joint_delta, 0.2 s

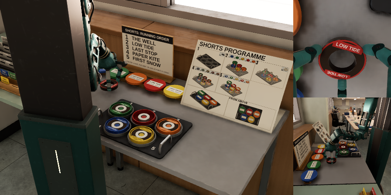R joints -17 6 101 -32 -83 -128, 454 54 49, 0 0 -100, -78 62 0, 82, tips 0 -49 152, 43 25 152, -43 25 153. Torso joints 717. Base. Camera -1024 -560 954, 81 24 -53, 26 -96 -2

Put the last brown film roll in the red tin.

R500503514501486491485t500509499i487493498m513492498 B500500500
